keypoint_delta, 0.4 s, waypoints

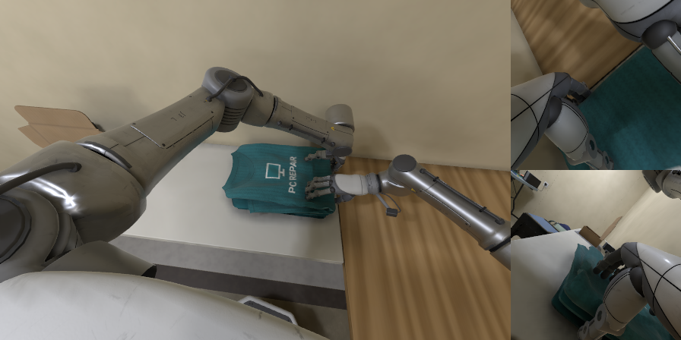R 218 644 363, -47 88 10, -87 -48 8, 87, tips 10 -1 134, 25 103 136, 7 103 136, -12 103 131. L 234 643 509, -46 86 22, -88 -48 5, 89, tips 10 1 134, 25 -103 135, 7 -103 135, -12 -103 131. Base. Head 20 53. Camera 694, 0 80 60, 100 0 0

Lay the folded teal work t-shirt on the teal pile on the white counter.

R488499501498499501505503500t500501500i500500500m500500500r500500500 L488500501506504499499498500t500500500i500500500m499501500r500500500 B500500500 E501500
